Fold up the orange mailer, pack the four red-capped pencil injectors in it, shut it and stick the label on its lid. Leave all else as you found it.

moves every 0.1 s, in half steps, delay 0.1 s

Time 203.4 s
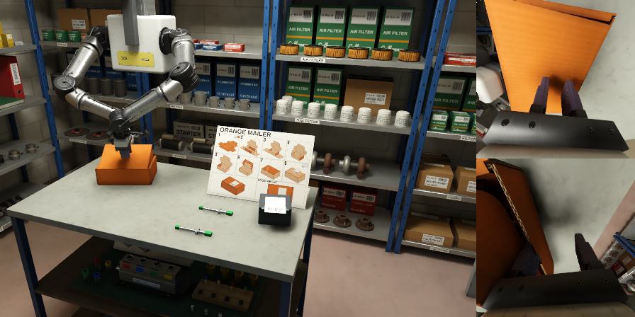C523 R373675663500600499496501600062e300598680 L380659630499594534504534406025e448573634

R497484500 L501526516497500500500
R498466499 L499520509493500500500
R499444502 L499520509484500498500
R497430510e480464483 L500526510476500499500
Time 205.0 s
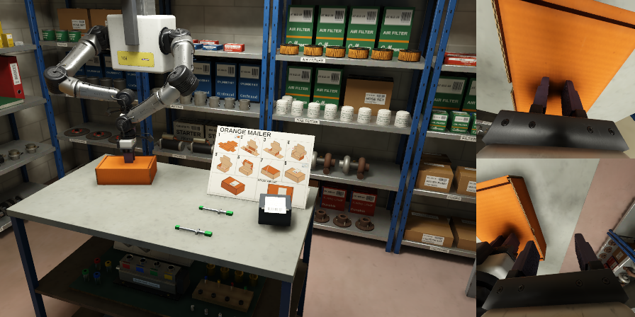C523 R372651671500600500497500600062e293587676 L380671638500600497504497400025e446577635

R392448508500538500495 L516402499500494500495
R396450510500538500500 L535408503502488501500
R399452513500538500500e401462544 L552414506503482500495e567442507
R400452511500538500495 L558418505503480500500e572440510
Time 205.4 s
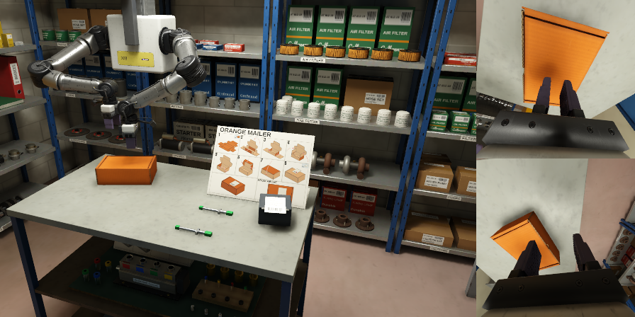C523 R350640674500600500524500597057e273582683 L385651638500600497510497401016e454567634

R397450509502538501500 L559418504503480500495
R397450512502538501495 L562418506503478500500
R399452510502538501500 L562420506503478500497
R399452510500536500495 L562420506503478500500
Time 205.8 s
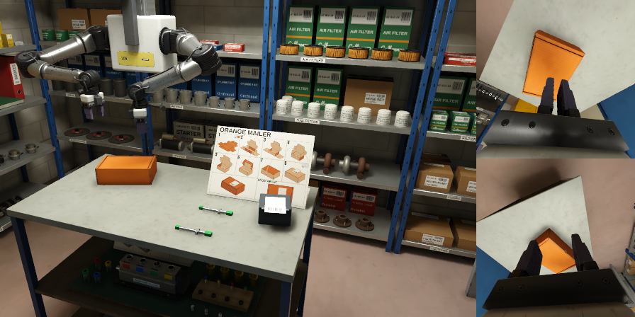C523 R328629676500600500550500586052e253573696 L398634639500600498526498403006e470555637

R399452510500536500500 L562418506503478500497
R399450510502538501497 L562420506503478500500
R399452510502538501500 L562420503503480500500e571458555
R396450510499538502500 L558424503502480501500
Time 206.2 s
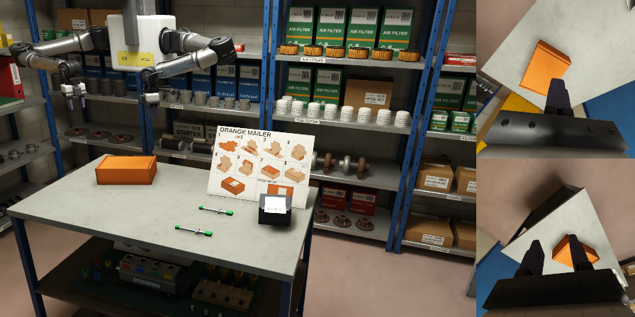C523 R307619678500600500572499569045e237564714 L411617640500600499541499409000e487547646

R396450510499538502500 L536452504
R404454509502536501500
R439472505502522501500 L498500499501500498500
R479490502500508500500
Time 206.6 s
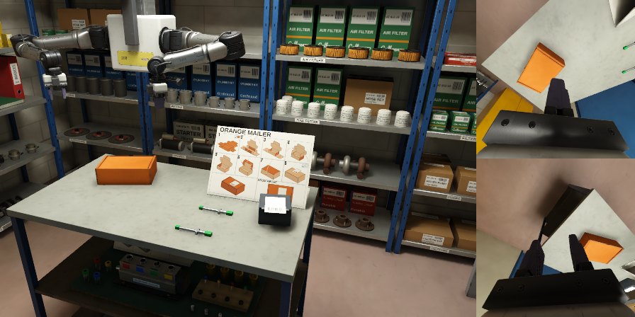C523 R286609680500600500588500548045e228555735 L417609641499600500547500412000e496542654

hold
hold
L500500500
hold
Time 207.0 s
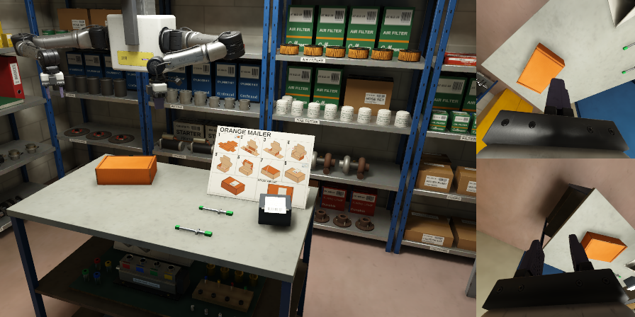C523 R285608680500600500588500547045e227555738 L417609640500600500547500412000e495542654

B500501501
B500504504
B501509509
B501514514
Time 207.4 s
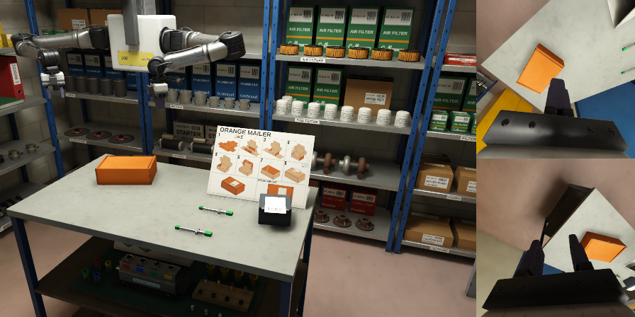C523 R287608679500600500588500548045e228555737 L419609641500600500548500412000e496542654

B500519519
B501524523
B502528528
B502533532
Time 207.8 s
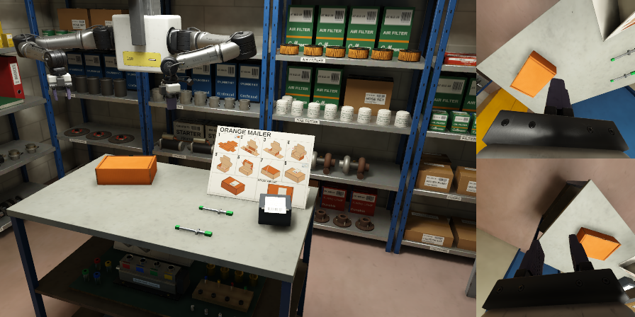C523 R299608671500600500585500553045e236555726 L433609640500600500553500415000e508542658

B504538536
B506542540
B507546544
B509551547
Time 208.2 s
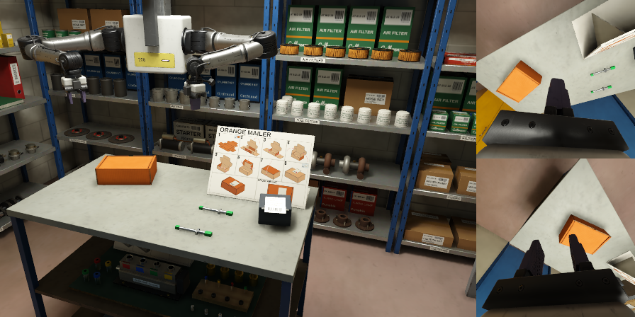C523 R324608656500600500578500562045e254555706 L461609640500600500562500421000e532542666

B512555551
B515558554
B518561556
R500500500 B521563558
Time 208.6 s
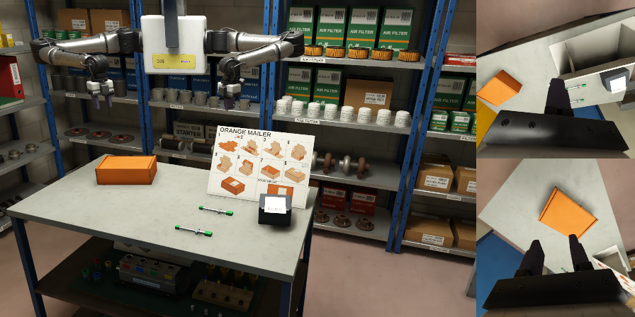C523 R366608636500600500567500575045e292555670 L503609644500600500575500433000e572542683

B525565560
B529566562
B533567563
B537566564
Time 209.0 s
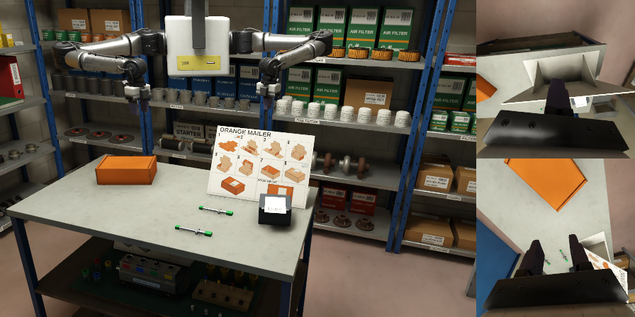C523 R407608619500600500554500584045e323555645 L541609648500600500584500446000e599542696

B540565564
B542563564
B545560564
B548557563
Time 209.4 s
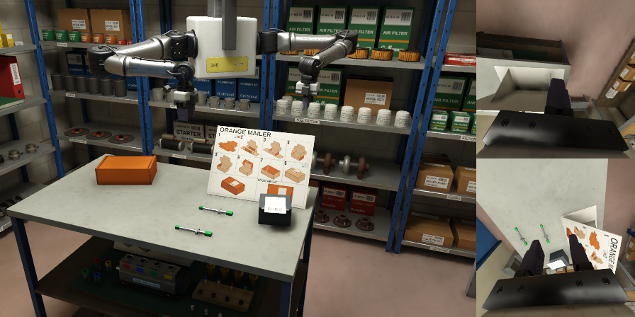C523 R459608602500600500537500593045e371555612 L585609657500600500593500463000e632542714

B550553562
B550549561
B550546559
B549541557
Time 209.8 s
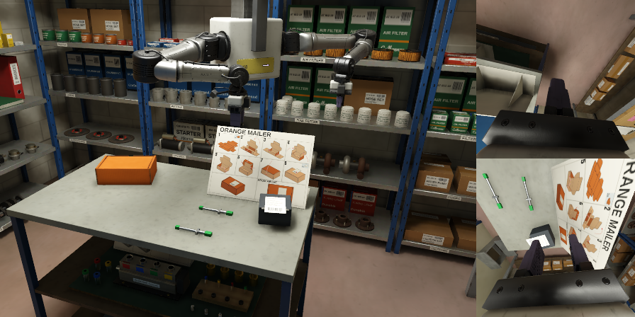C523 R509608589500600500519500598045e422555584 L623609666500600500598500480000e659542732

B548537554
B547532552
B545528549
B542525546
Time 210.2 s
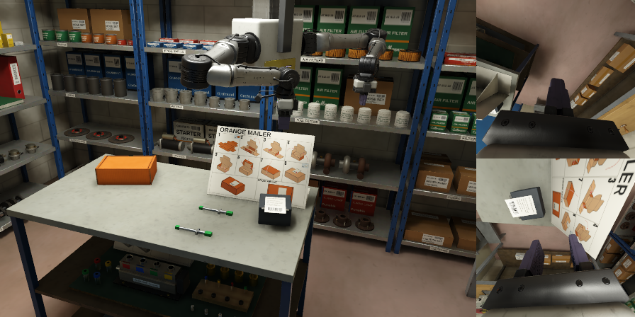C523 R551608582500600500504500600045e467555563 L652609676500600500600500496000e678542748

B539521542
B535517538
B531514534
B527511529
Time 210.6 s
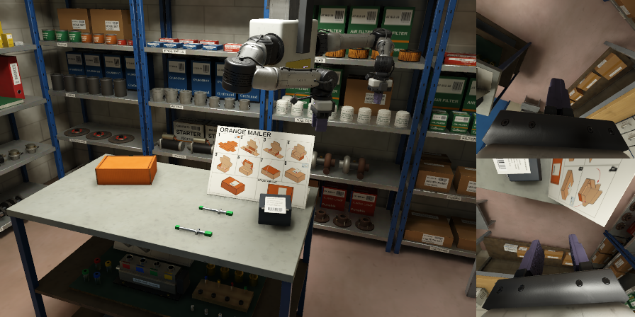C523 R582608579500600500492500600045e503555549 L671609684500600500600500508000e689542760

B523509525
B519507521
B515505516
B510504511
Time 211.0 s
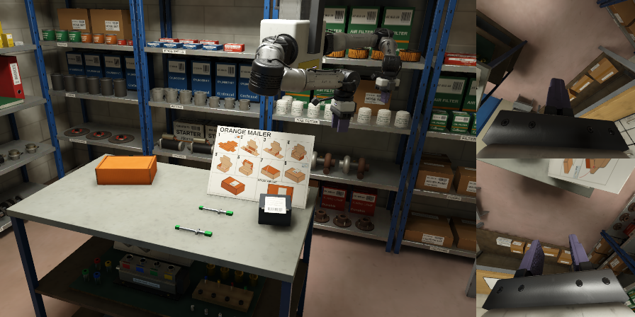C523 R600608578500600500484500599045e525555542 L681609689500600500599500515000e693542767

B506502506
hold
hold
hold
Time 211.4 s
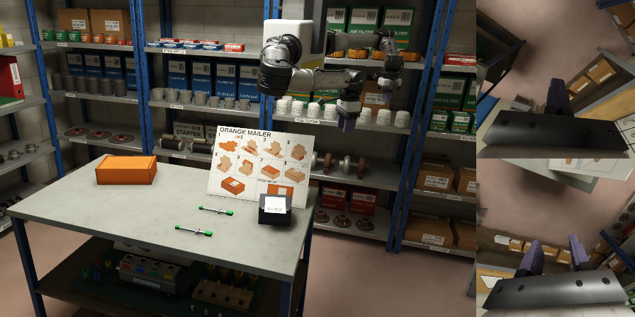C523 R604608577500600500483500599045e531555541 L683609690500600500599500517000e695542768

hold
hold
hold
hold
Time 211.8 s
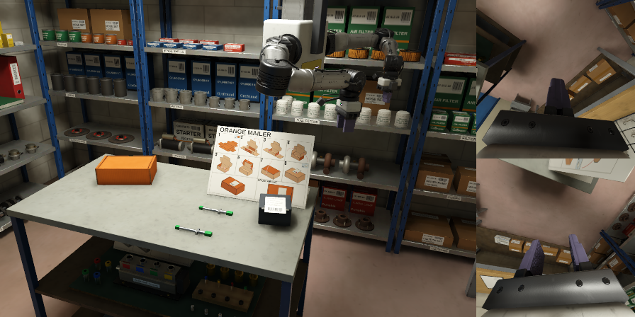C523 R603608578500600500483500599045e531555541 L683609690500600500599500517000e695542768

R471522479510504500500
R442544457519506501500
R425554447523508502500
R428552450524508501500
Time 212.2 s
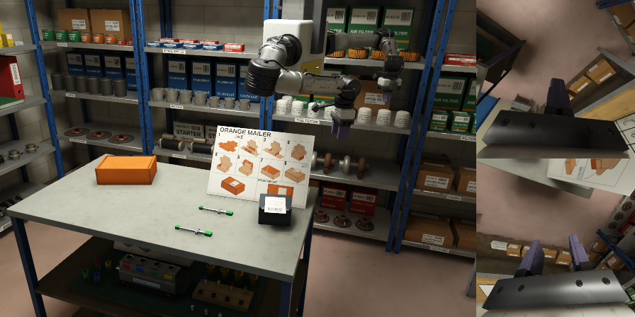C523 R594616571499599511487489598045e517555543 L683609690500600500599500517000e695542768

R429550451524508501500
R428550450524508501500
R429550448523508499500
R429552448522508501500
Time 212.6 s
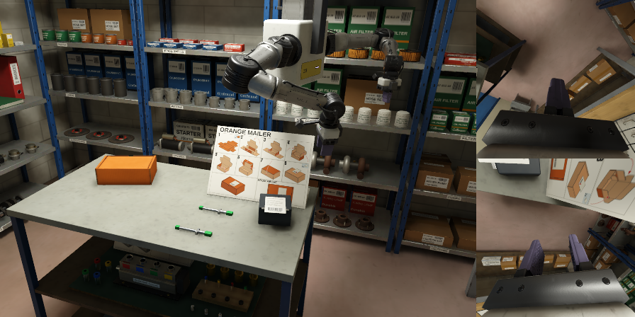C523 R580625561500596527492473596045e505553547 L683609690500600500599500517000e695542768

R429552448523506502500
R431550449523506502500
R429550448522508501500
R429550451522508501500
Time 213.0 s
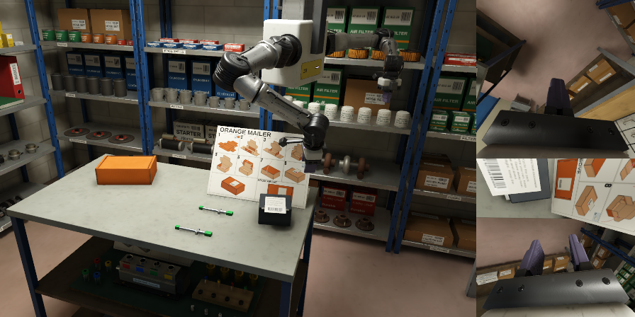C523 R565636550501590543497457590045e498553551 L683609690500600500599500517000e695542768

R431550449524508501500
R431550449524508501500
R431550449522506501500
R431550449522506501500
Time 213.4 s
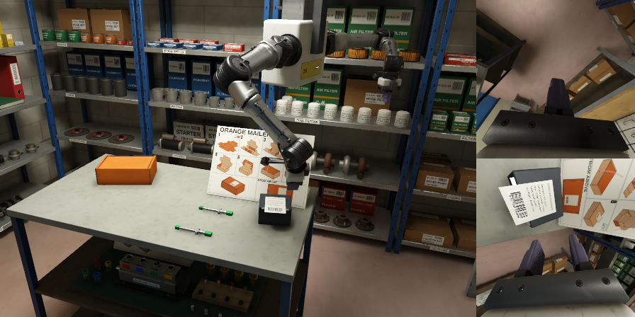C523 R550647539504581558502442581045e499555551 L683609690500600500599500517000e695542768

R431550449523508502500e545540486
R434546452522508501500
R459528468512504501500
hold
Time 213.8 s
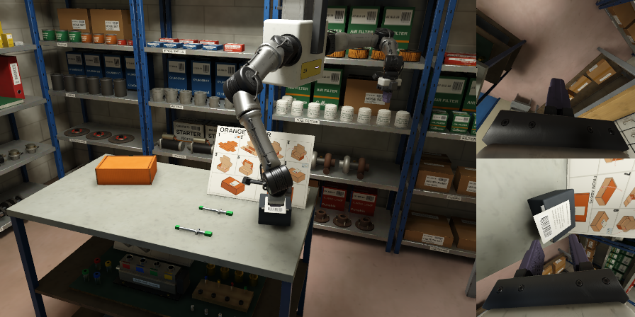C523 R536656529508571570507430571045e507564548 L683609690500600500599500517000e695542768

hold
hold
R507530510500500500500
R514560525500502500500
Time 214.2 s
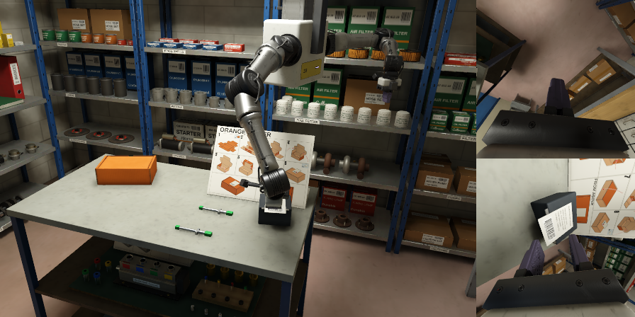C523 R536659529507571570507429571045e510567548 L683609690500600500599500517000e695542768

R515566541
R508550540
R502532528
R501518518
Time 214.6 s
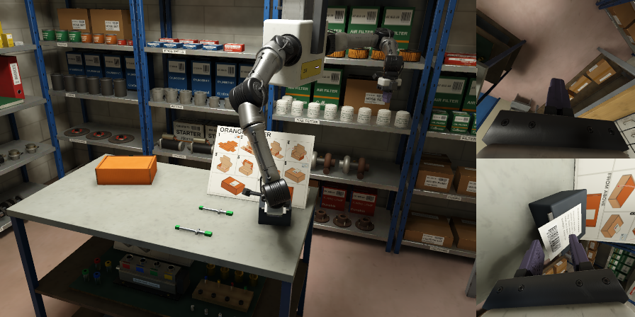C523 R538670536508571570508429570045e512572548 L683609690500600500599500517000e695542768

R501508508
hold
hold
R500500500
R500500500500500500460
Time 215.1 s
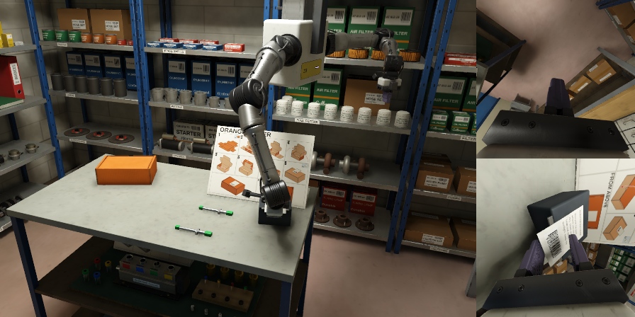C523 R538671538508571570508429570045e512573549 L683609690500600500599500517000e695542768

R500500500500500500460
R500500500500500500460
hold
R500500500500500500460
hold
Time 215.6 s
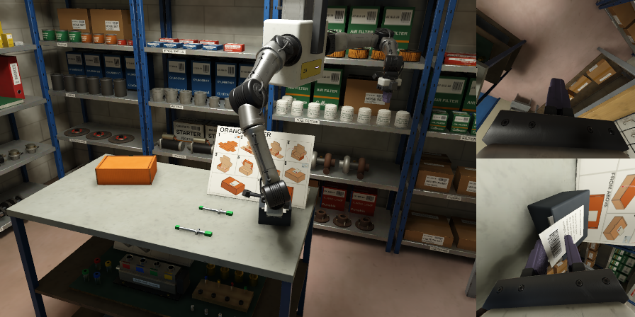C523 R538671538508571570508430571027e512573549 L683609690500600500599500517000e695542768

hold
hold
hold
hold
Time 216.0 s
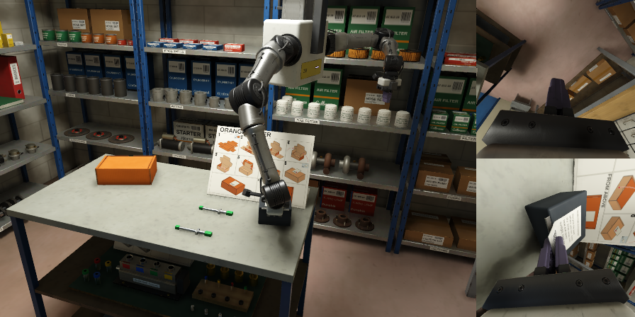C523 R538670539508570571507428569004e512573549 L683609690500600500599500517000e695542768

hold
R499504487
R498500479
R497498473
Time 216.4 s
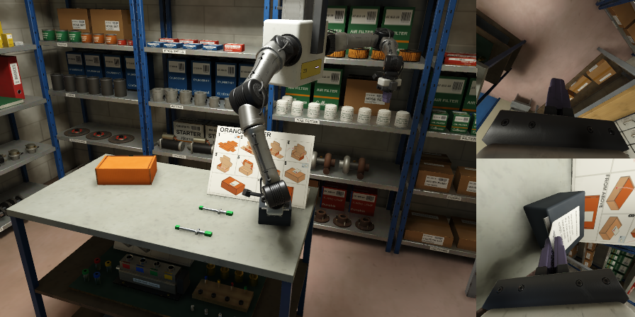C523 R538670538508568573507427568001e512573549 L683609691500600500599500517000e695542768

R496492468
R495472459
R495446456
R495426459
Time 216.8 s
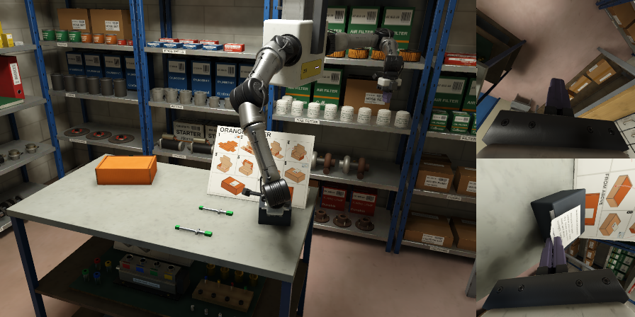C523 R538666532508570571507429570000e512572548 L683609690500600500599500517000e695542768

R497416470
R499404484
R499402494
R498436499
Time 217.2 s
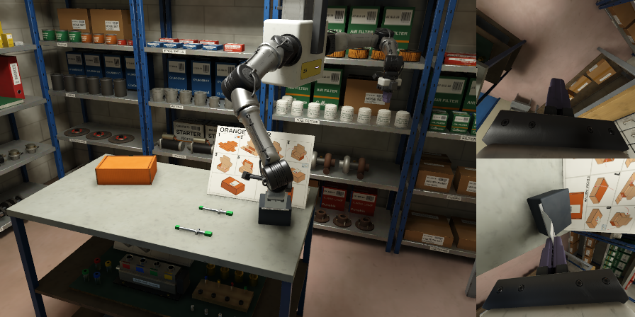C523 R537647527508571570508430571000e506562548 L683609690500600500599500517000e695542768

R499478502
hold
hold
hold
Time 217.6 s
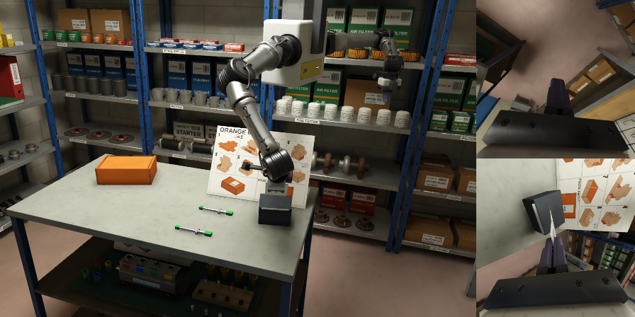C523 R537641527508571570508429570000e501558550 L683609690500600500599500517000e695542768

hold
hold
hold
hold
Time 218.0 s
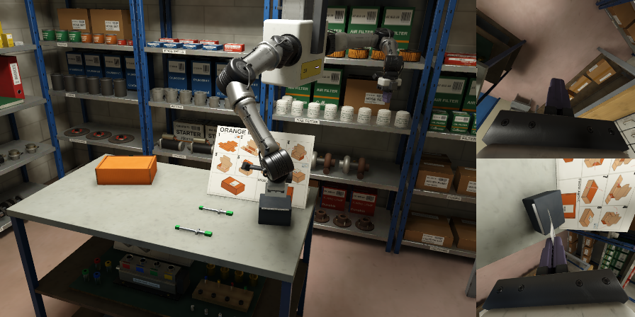C523 R537641527508571570508429570000e501558550 L683609690500600500599500517000e695542768

B499500498
B497500494
B494498487
B491497479
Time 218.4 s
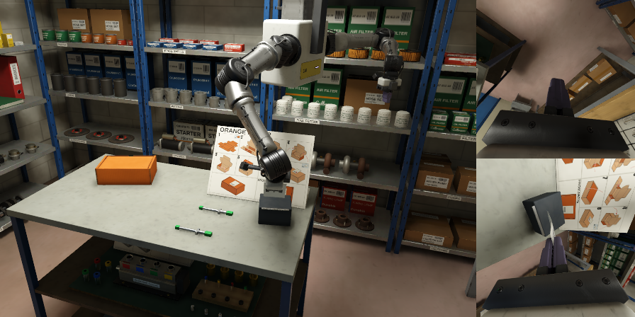C523 R535641528509571570508429570000e500558550 L682609689500600500599500516000e695542768

R497500498 B488496472
B485495466
B481493459
B478491453
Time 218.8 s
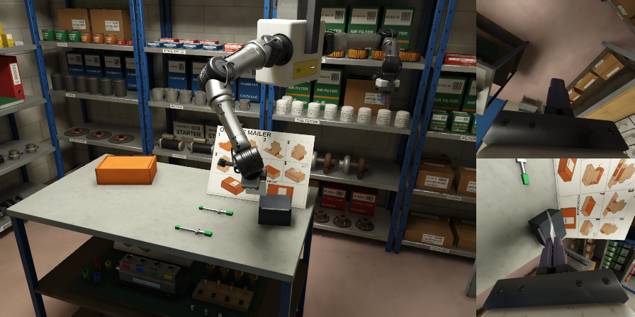C523 R515642533515571569514429569000e485558557 L677609681500600500600500507000e696542759

B475489447
B472487441
B470484436
B468480432
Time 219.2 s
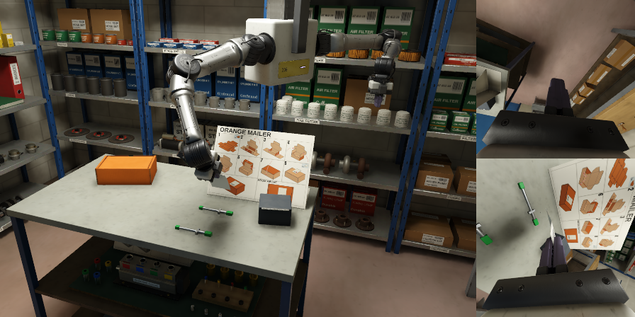C523 R479642546526571566525429566000e455558574 L662609666500600500600500491000e694542741

B466477427
B464474424
B464470421
B464466418
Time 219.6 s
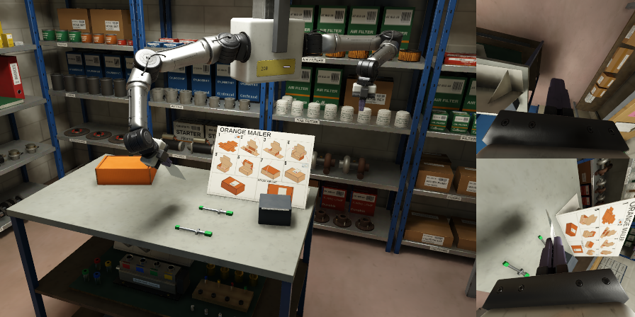C523 R432642571539571559539429559000e416558603 L637609648500600500595500470000e685542716

B465463415
B466460414
R500500500 B468457414
B472455414
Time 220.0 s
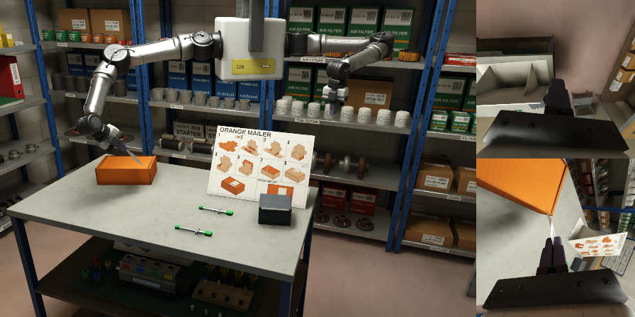C523 R382642606553571547553429547000e376558642 L600609631500600500585500447000e664542685

B475454414
B478454415
B481453416
B485454418
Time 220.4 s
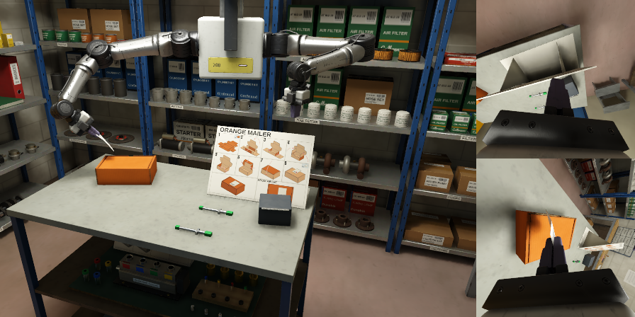C523 R340642649563571532563429533000e343558685 L557609618500600500569500427000e633542654

B488455422
B492458425
B495461429
B497464433
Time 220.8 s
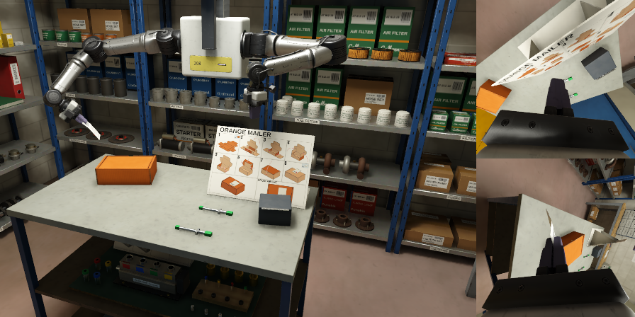C523 R311641691569571517569429517000e322558727 L515609611500600500550500413000e597542630

B499467438
B501470443
B501474449
B502478455
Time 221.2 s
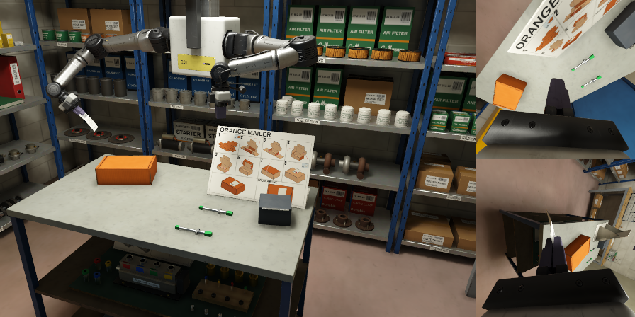C523 R296641724570571504571429505000e313558760 L483609609500600500534500406000e565542613

B503482461
B503485468
B502489475
B502492482
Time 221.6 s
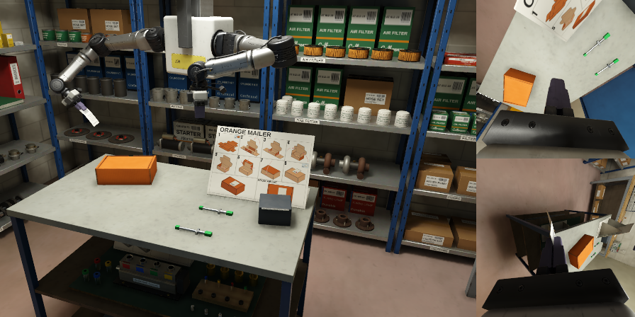C523 R290641745571571497571429497000e311558780 L463609610500600500523500403000e544542604

B501495489
hold
hold
hold
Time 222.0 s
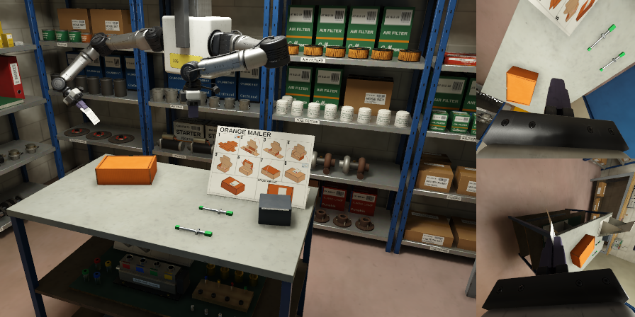C523 R289642750570571495571429495000e311558786 L458609610500600500521500402000e537542601

hold
hold
R527502463502514504500 L464530508500504500500
R554504426502526507500 L429560515500506500500
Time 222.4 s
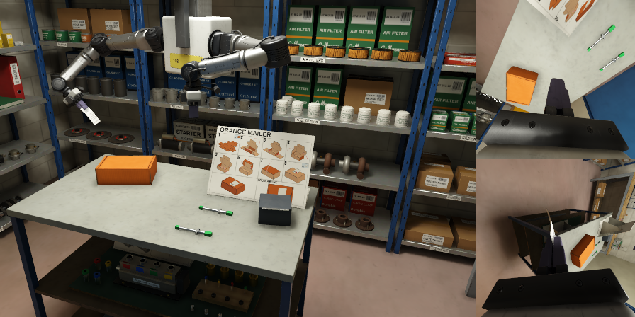C523 R290642749570571495571430494000e311558786 L458609610500600500521500402000e537542601

R566502410504532508500 L412576522500508500500
R565502411504534508500 L413576523500508500500
R568504411504534508500 L415574522500506500500e389538476
R566502410503534510500 L413574521500506500500
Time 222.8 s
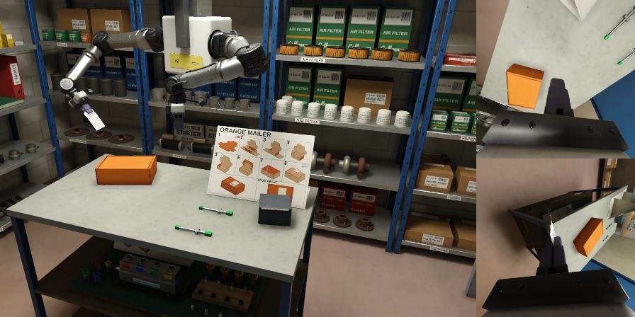C523 R305643728562576480571435473000e312555789 L438627615501600500515500401000e510551592

R565502408503534510500 L413574521499508502500
R565502411502534507500 L415574522500508503500
R567504412502534507500 L414574519500508503500
R565504411504534508500 L414574519500508500500e401552517
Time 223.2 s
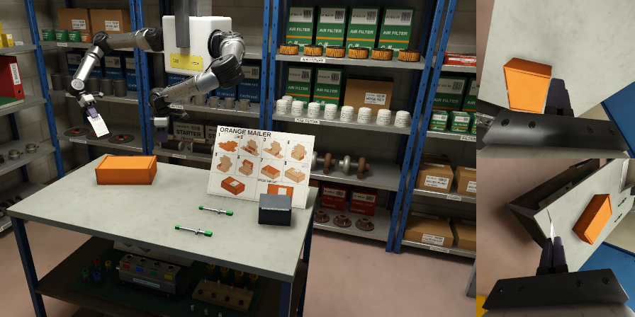C523 R317643711552580469567439457000e311556788 L422641619500600500510500400000e493559592

R565502411503534510500 L413574521500508500500e399546523
R565502411501534508500e485518452 L419568520499506502500e413548528
R565502411498534503500 L449542512499504502500
R566500410494534498500
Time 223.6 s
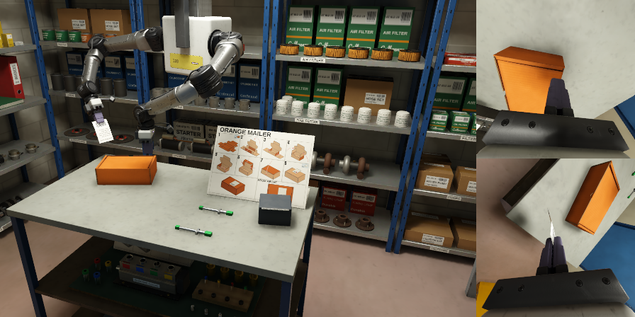C523 R332644690537583458556444439000e308561777 L404656624500600500504500400000e471571598

R569502409492534494500 L500500497
R568502411492534494500
R564502413492534497500
R563500410491534496500
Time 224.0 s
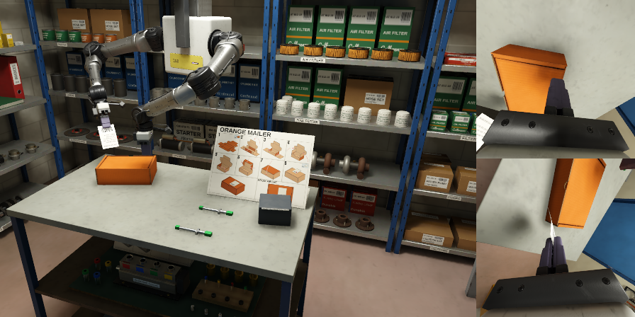C523 R345644673529580447541439432000e307568767 L404656624500600500504500400000e471571598

R563500410491534496500
R562502412491534496500
R562502412491534499500e538588428
R564502413492534497500e546586424
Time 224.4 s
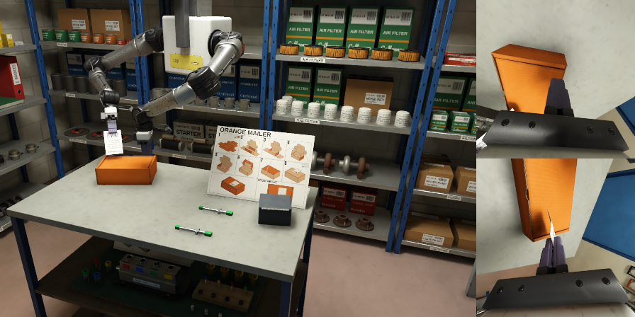C523 R359645654518575436522434428000e311584754 L404656624500600500504500400000e471571598

R563500410491534496500e555586421
R559500419491532496500e562578426
R537500450494522498500
R513500482
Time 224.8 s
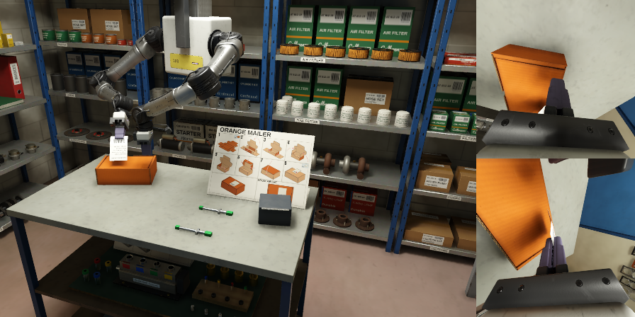C523 R372644637504571429504429429000e322602737 L404656623500600500504500400000e471572598

hold
hold
R498520503500498500500 L501500498
R496538509
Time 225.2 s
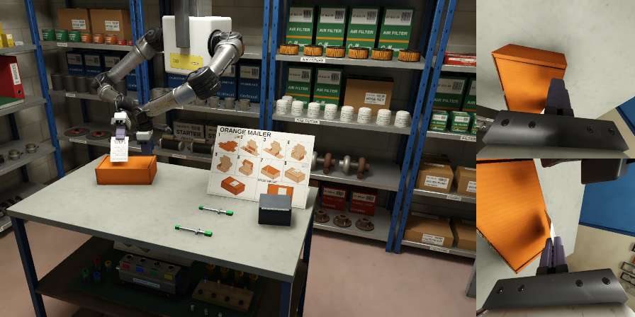C523 R372645636503570429503429430000e324604735 L404656624500600500504500400000e471571598

R496548522493498500500
R498546530484498501500 L493500500
R500548534480500500500e519528559 L456506503
R498548530477500498500 L416514506
